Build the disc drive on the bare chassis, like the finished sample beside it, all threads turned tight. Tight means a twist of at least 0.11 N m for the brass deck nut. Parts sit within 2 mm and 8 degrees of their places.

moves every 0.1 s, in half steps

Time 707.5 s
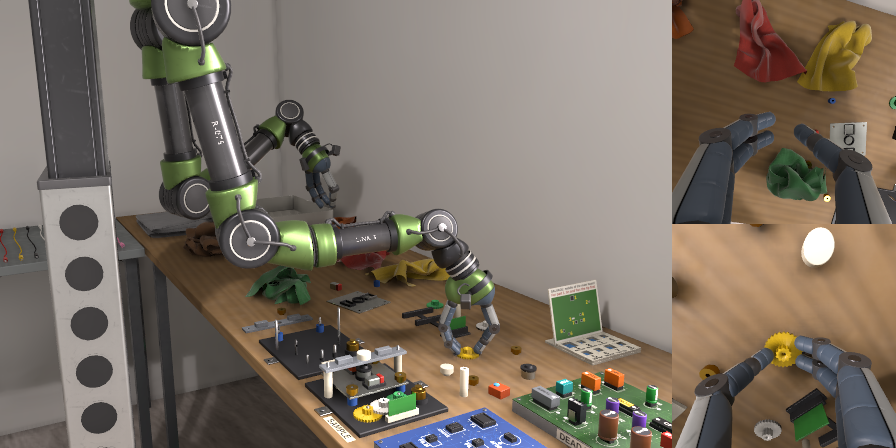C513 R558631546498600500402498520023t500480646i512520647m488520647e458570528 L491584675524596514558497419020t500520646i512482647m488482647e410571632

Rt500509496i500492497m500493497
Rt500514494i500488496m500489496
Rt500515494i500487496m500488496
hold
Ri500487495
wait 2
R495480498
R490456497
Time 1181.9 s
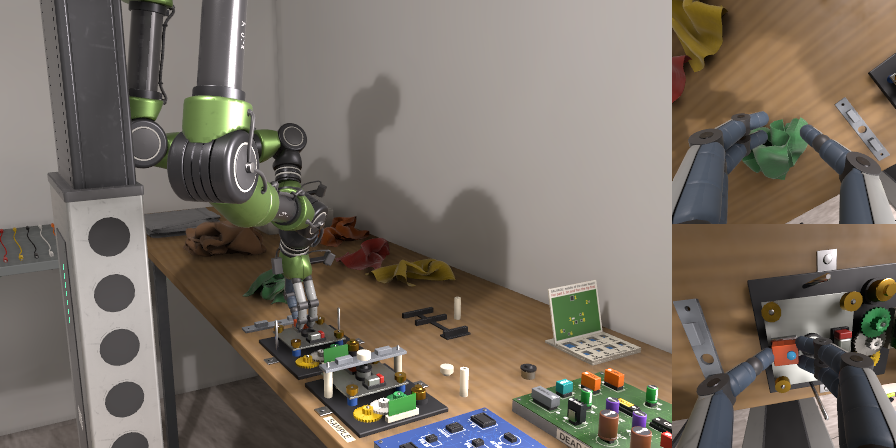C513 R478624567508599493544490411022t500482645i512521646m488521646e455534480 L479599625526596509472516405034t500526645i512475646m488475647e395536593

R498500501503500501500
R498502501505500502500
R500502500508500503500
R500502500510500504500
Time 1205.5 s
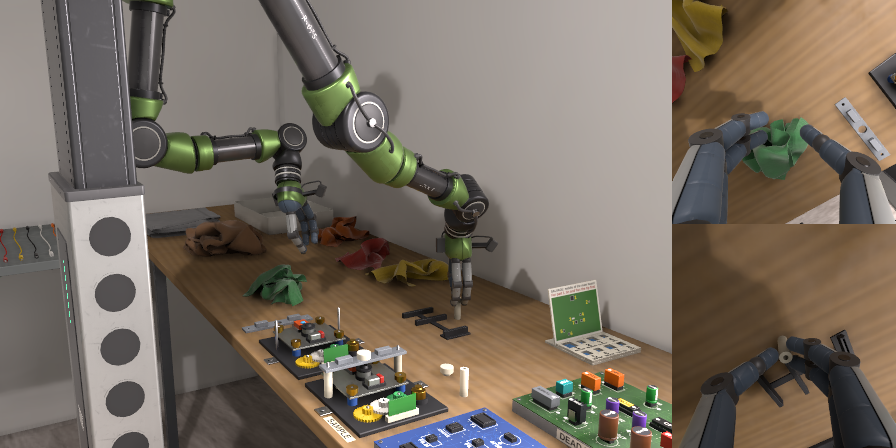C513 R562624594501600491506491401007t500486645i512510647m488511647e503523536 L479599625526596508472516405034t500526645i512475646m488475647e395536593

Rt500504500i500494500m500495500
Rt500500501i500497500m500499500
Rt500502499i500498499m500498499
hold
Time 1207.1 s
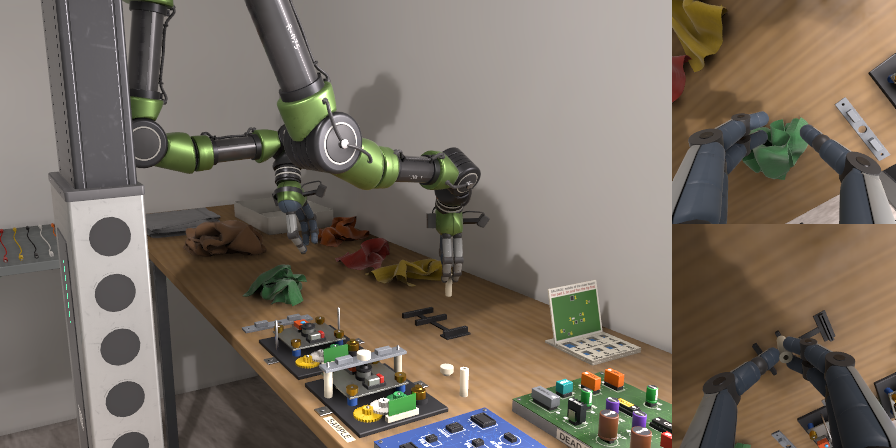C513 R556609591501600491506491401004t500487645i512508647m488509647e490531526 L479599625526596508472516405034t500526645i512475646m488475647e395536593

R418460468
R400468460501498502500
R387476454
R369484446
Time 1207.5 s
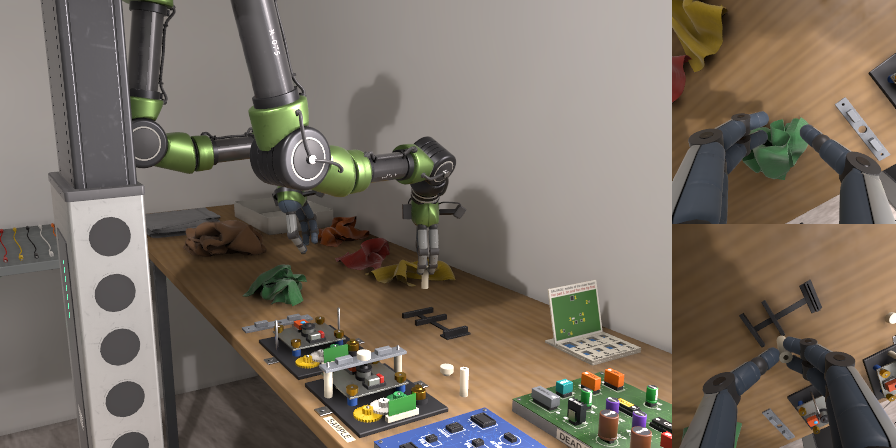C513 R541603585501600491507491401004t500487645i512508647m488509647e476536516 L479599625526596508472516405034t500526645i512475646m488475647e395536593

R354492441500500500500
R344496437
R341500436
R351502438
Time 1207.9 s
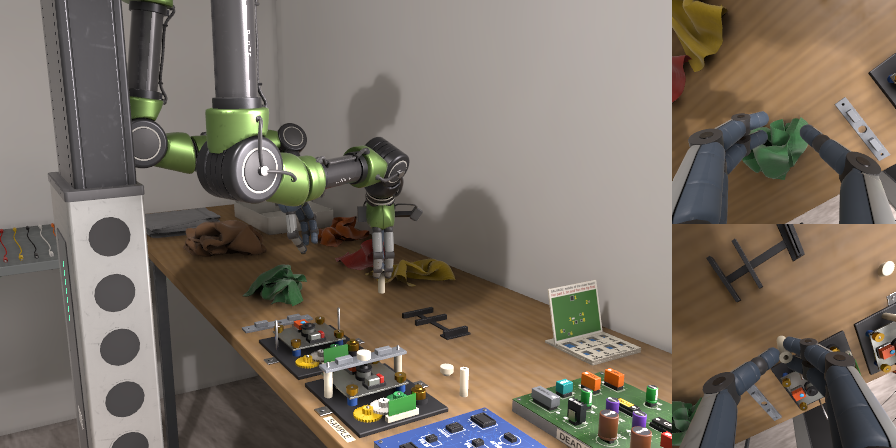C513 R516602575502600491507491401004t500487645i512508647m488509647e458537499 L479599625526596508472516405034t500526645i512475646m488475647e395536593

R367504445
R402510459503500501500
R441514476
R472514489
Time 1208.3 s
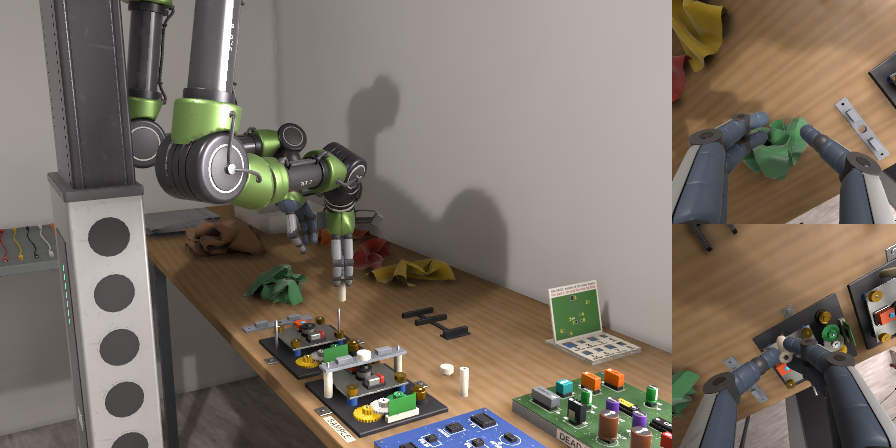C513 R498603568502600492507492401004t500487645i512508647m488509647e449534485 L479599625526596508472516405034t500526645i512475646m488475647e395536593

hold
hold
R497502499
hold
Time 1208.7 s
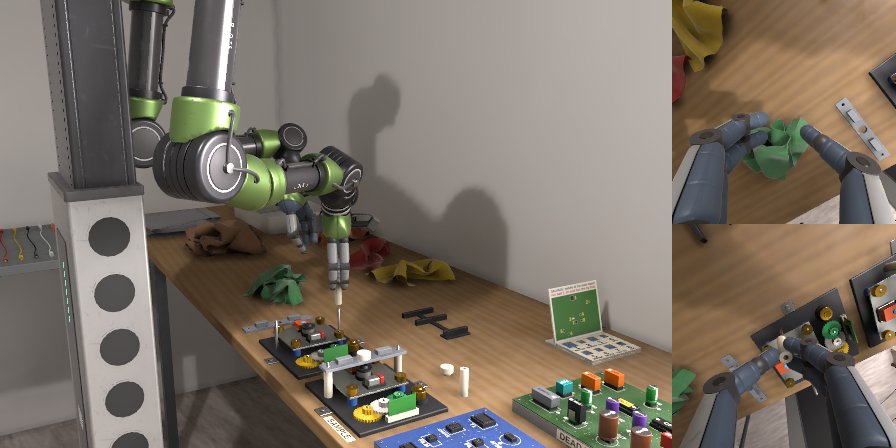C513 R497605567501600492507492401004t500487645i512508647m488509647e449534484 L479599625526596508472516405034t500526645i512475646m488475647e395536593

hold
R499500498
hold
R500502500496500501500
R500504500492500501500
R500504500491500499500
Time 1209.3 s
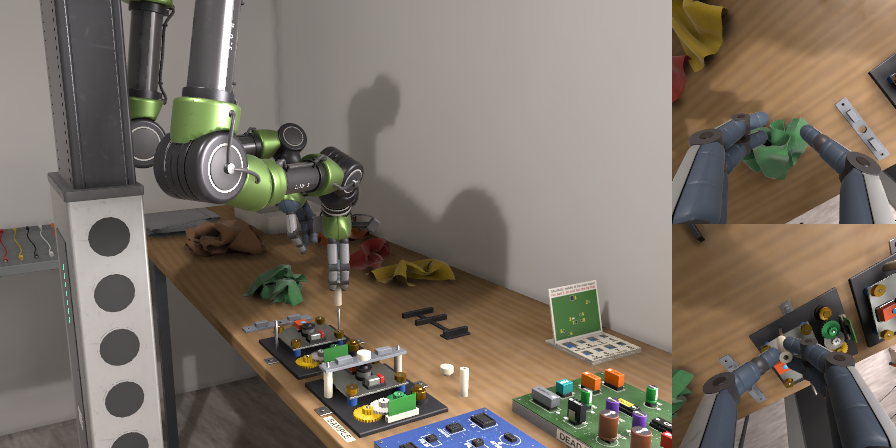C513 R497605567501600490507490401004t500487645i512508647m488509647e450534485 L479599625526596508472516405034t500526645i512475646m488475647e395536593

R500504500494500500500
R500506500t500501500i500497498
R499508498
R499510498
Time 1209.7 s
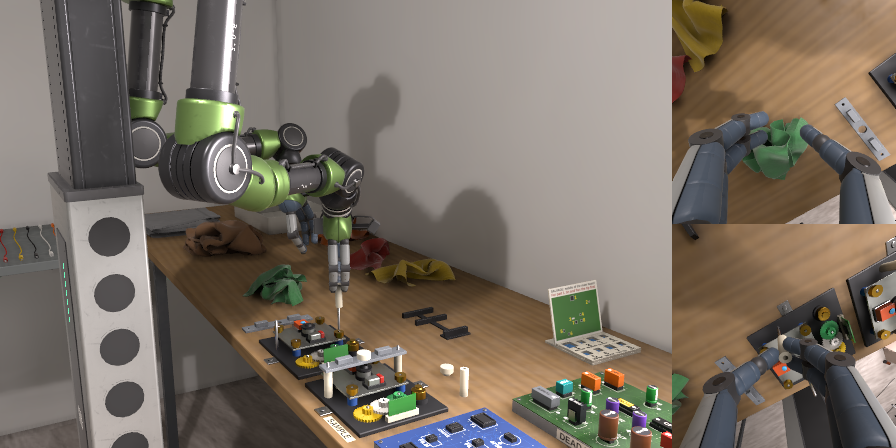C513 R497606567500599488507488401004t500487645i512507646m488509647e451535486 L479599625526596508472516405034t500526645i512475646m488475647e395536593

R499510498
R499510498
Rt500502499i500499500
hold
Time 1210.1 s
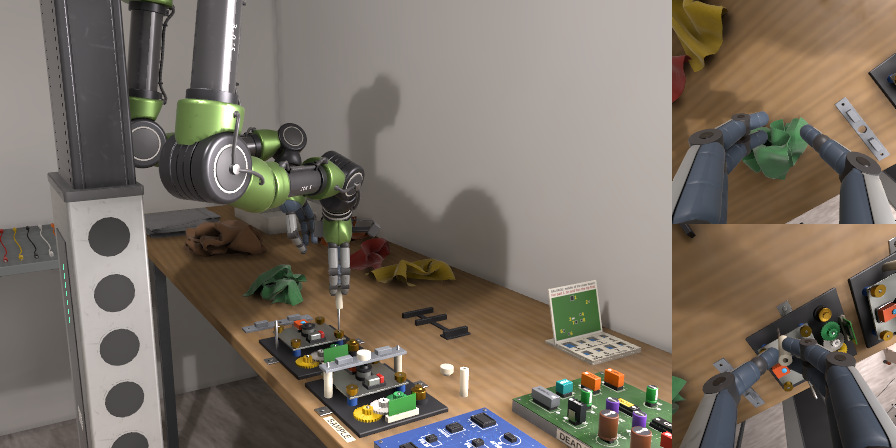C513 R497608567500599488507488401004t500487645i512507646m488509647e451535486 L479599625526596508472516405034t500526645i512475646m488475647e395536593

R498502501
hold
hold
R499494498
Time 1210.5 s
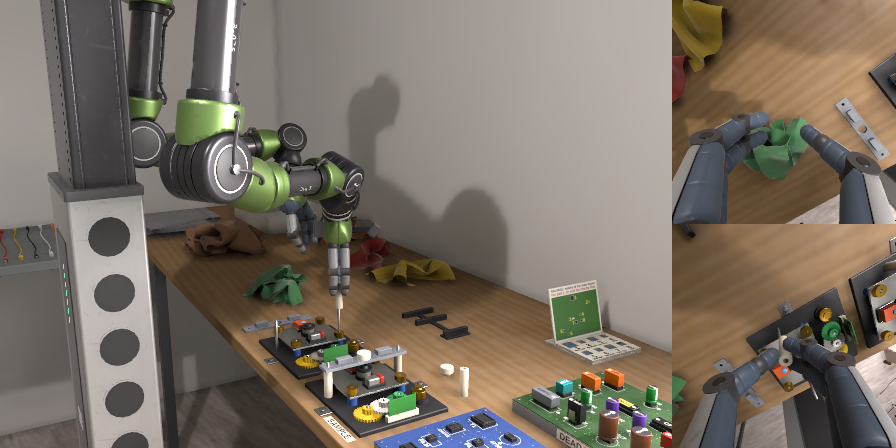C513 R497608567500599488507488401004t500487645i512507646m488509647e451535486 L479599625526596508472516405034t500526645i512475646m488475647e395536593

R499490498
R499486498
R498486501
R497488499
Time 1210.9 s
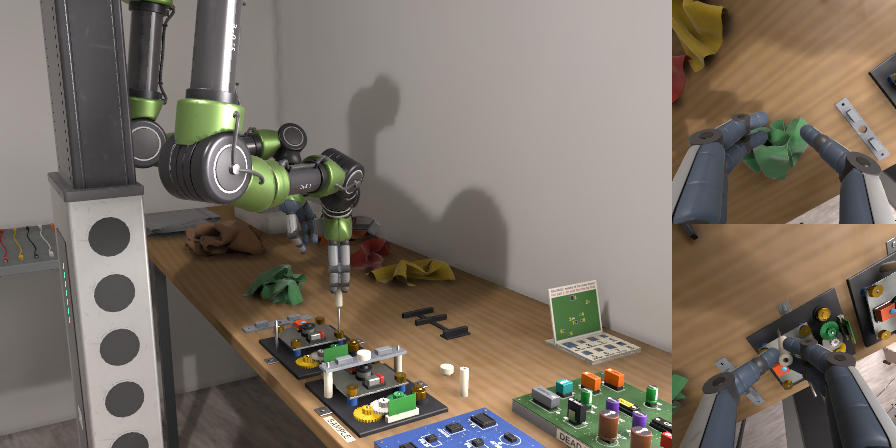C513 R497606567500599488507488401004t500487645i512508647m488509647e451535486 L479599625526596508472516405034t500526645i512475646m488475647e395536593

hold
R499496498
hold
hold
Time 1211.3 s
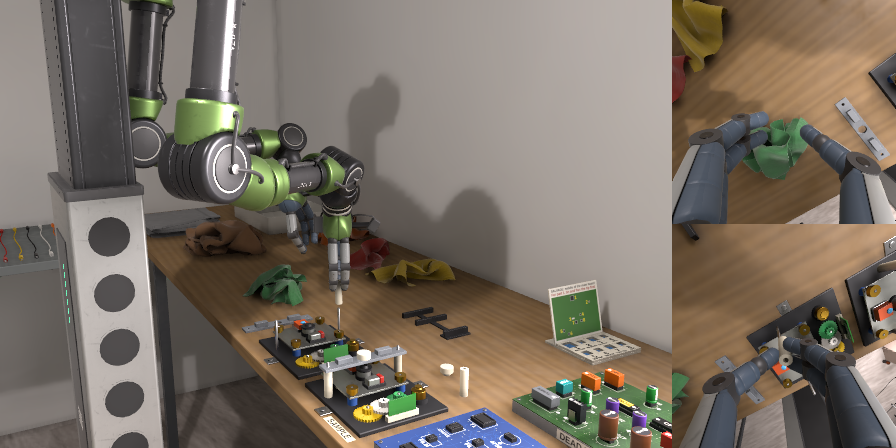C513 R497605567500599488507488401004t500487645i512508647m488509647e450535486 L479599625526596508472516405034t500526645i512475646m488475647e395536593

R499504498507500502500
R497510499512500504500
R497510497
R497508499507500502500
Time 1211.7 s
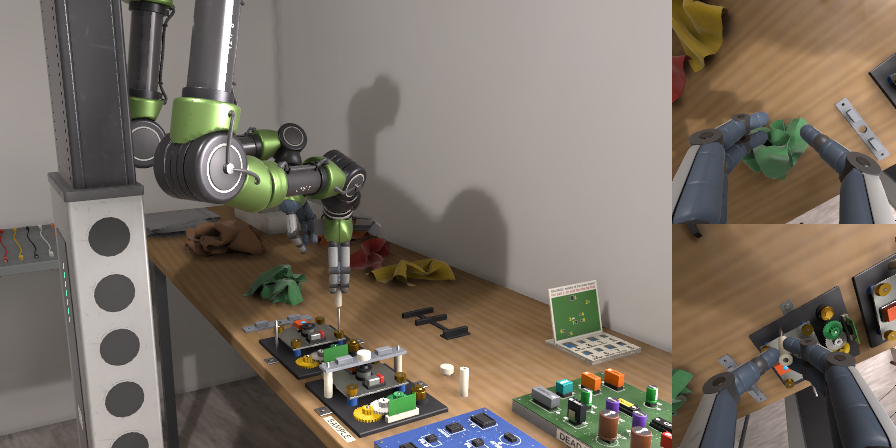C513 R497606567499600493507493401004t500487645i512508647m488509647e449534485 L479599625526596508472516405034t500526645i512475646m488475647e395536593

R499508498
R499510498
R500510500
R500510500
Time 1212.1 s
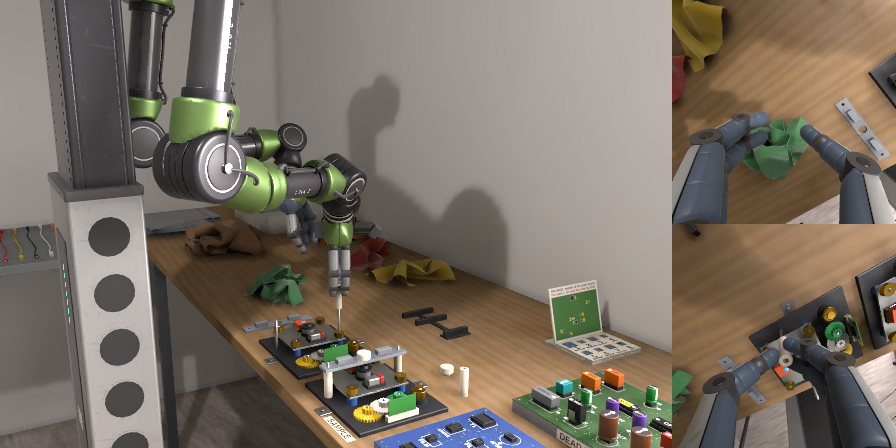C513 R497608567499600493507494400004t500487645i512508647m488509647e449534485 L479599625526596508472516405034t500526645i512475646m488475647e395536593

hold
hold
hold
hold
R497496499
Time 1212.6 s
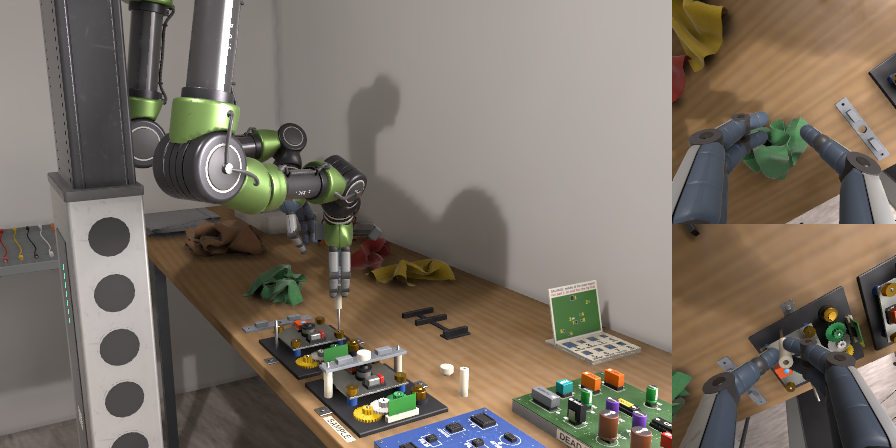C513 R497609567499600493507494400004t500487645i512508647m488509647e449534485 L479599625526596508472516405034t500526645i512475646m488475647e395536593

R497490499
R498490501502500499500
R501492502503500497500
hold
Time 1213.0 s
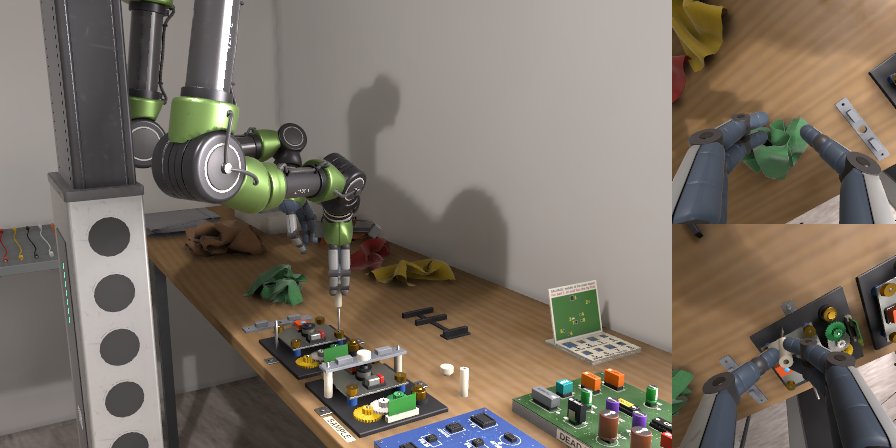C513 R497607567499600494507494400004t500487645i512508647m488509647e448534485 L479599625526596508472516405034t500526645i512475646m488475647e395536593

R500500500
R497504499
R497508499
R497510499
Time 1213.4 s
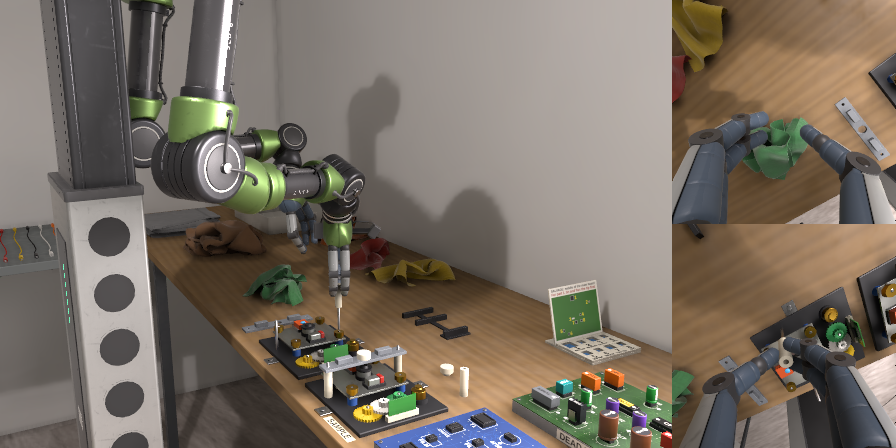C513 R497608567500600495507495400004t500487645i512508647m488509647e448534485 L479599625526596508472516405034t500526645i512475646m488475647e395536593

R499510498
hold
hold
hold
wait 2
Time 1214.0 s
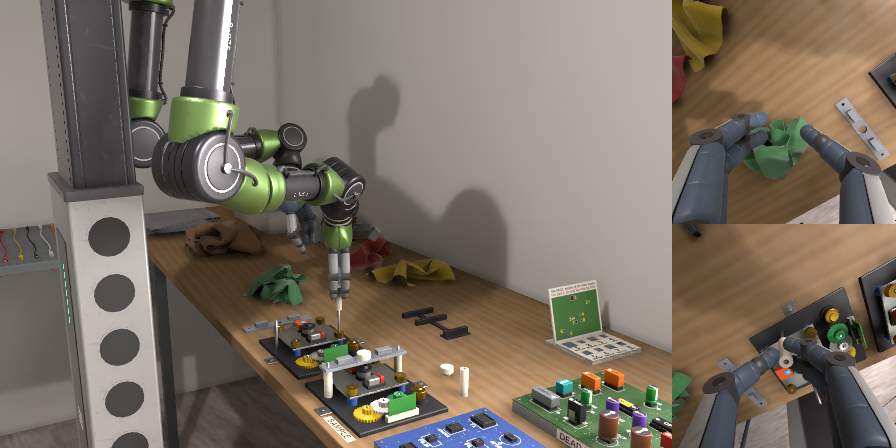C513 R497609567500600495507495400004t500487645i512508647m488509647e448534485 L479599625526596508472516405034t500526645i512475646m488475647e395536593

R498514501
R498528501
R498540501
R500540500
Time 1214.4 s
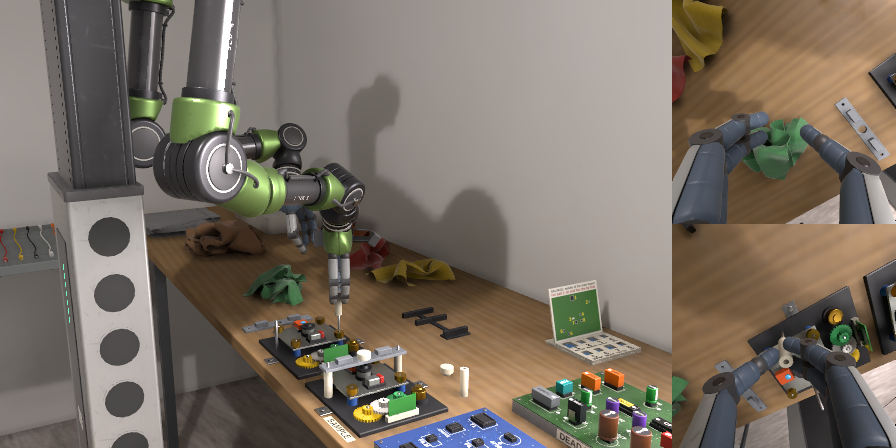C513 R497613567500600494507494400004t500487645i512508647m488509647e449534486 L479599625526596508472516405034t500526645i512475646m488475647e395536593

R500538500
R499536498
R499532498
R499528498
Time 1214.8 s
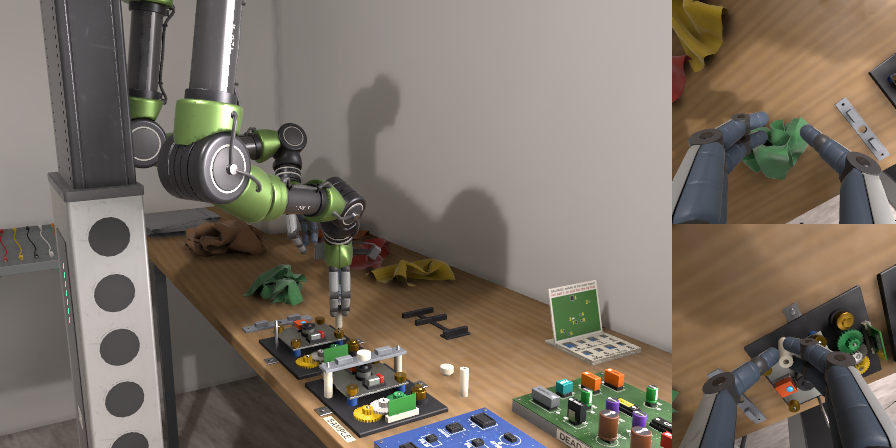C513 R497619567500600495507495400004t500487645i512508647m488509647e450535487 L479599625526596508472516405034t500526645i512475646m488475647e395536593

R499524498
R497522499i500499500
Rt500501500i500499500m500499500
R500508500t500499500i500501500m500501500
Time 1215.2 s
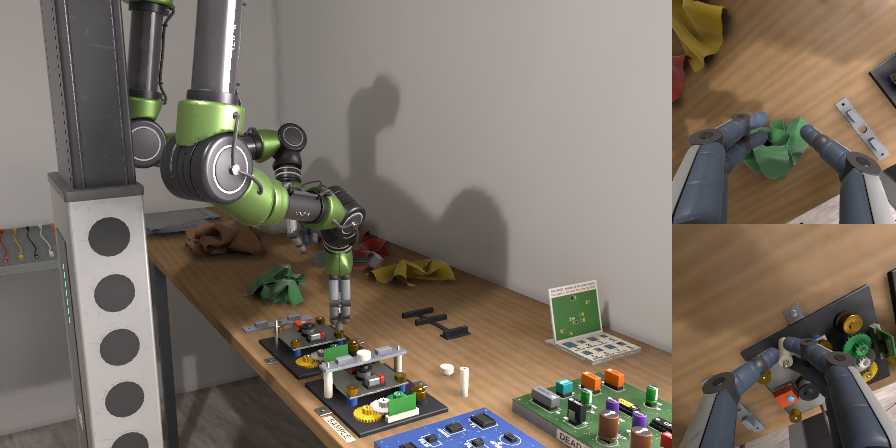C513 R497623567500600495507495400004t500487645i512508647m488509647e451535488 L479599625526596508472516405034t500526645i512475646m488475647e395536593

Rt500498500i500502500m500502500
Rt500496500i500504500m500504500
Rt500495500i500505500m500505500
Ri500508500m500507500
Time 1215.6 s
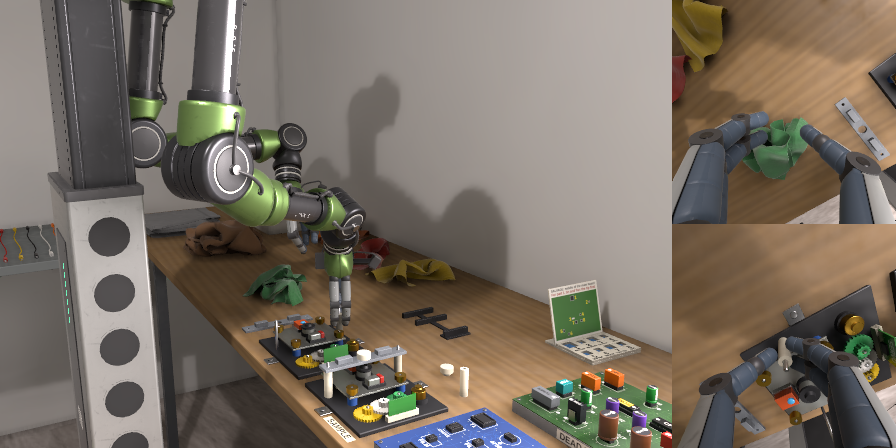C513 R497623567500600495507495400011t500483645i512511647m488512647e451535488 L479599625526596508472516405034t500526645i512475646m488475647e395536593

Rt500499500
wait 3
Rt500499500
R497500499
hold
hold
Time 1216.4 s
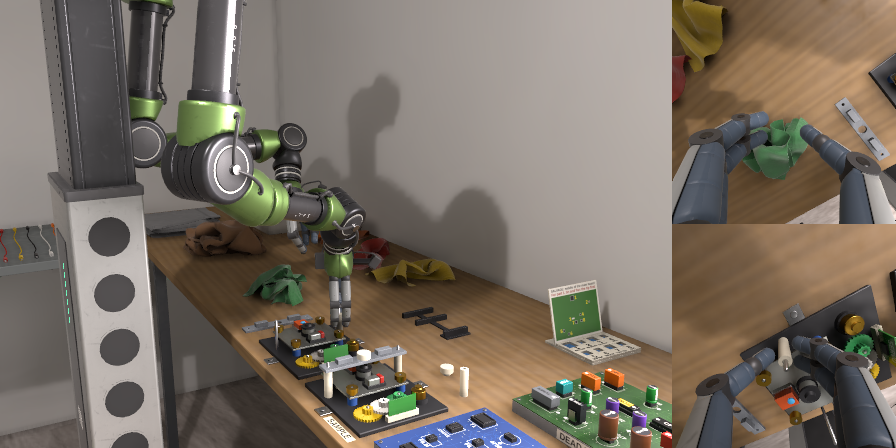C513 R497623567500600495507495400019t500481645i512517647m488517647e451535488 L479599625526596508472516405034t500526645i512475646m488475647e395536593

hold
R499474498t500498500i500502500m500502500
R501450497
R511430485500498500500
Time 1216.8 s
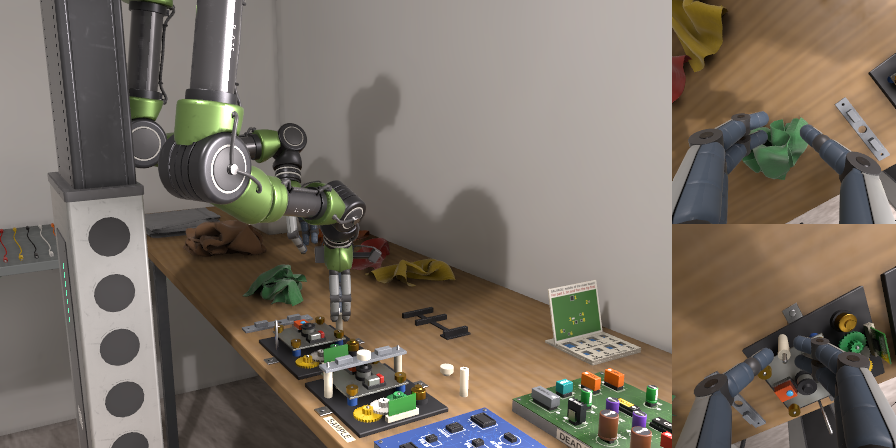C513 R498619567500600495507495400022t500479645i512519647m488519647e450535487 L479599625526596508472516405034t500526645i512475646m488475647e395536593

R524428467500496500500
R541444445500494500500
R554464429498492501500
R563482419497490499500
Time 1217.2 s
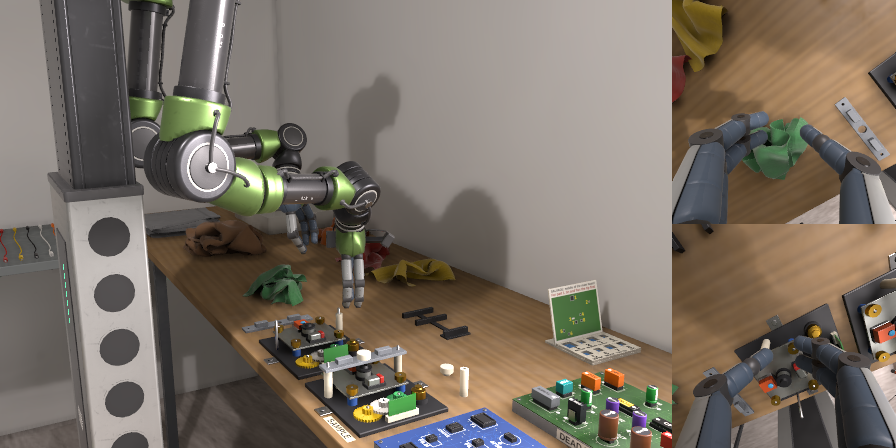C513 R505610558500600495511495401023t500479645i512519647m488519647e445534487 L479599625526596508472516405034t500526645i512475646m488475647e395536593

R568490415497490499500
R569496413497490499500
R572498409497490499500
R575498406496488500500
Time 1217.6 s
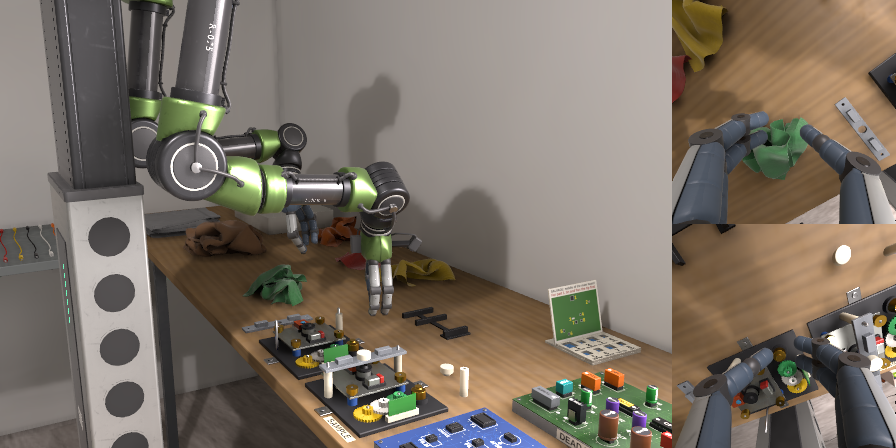C513 R516609544500600494516494402023t500479645i512519647m488519647e442535494 L479599625526596508472516405034t500526645i512475646m488475647e395536593

R581498399495488498500
R587498393495486498500
R592500384495486498500
R597500380495486498500
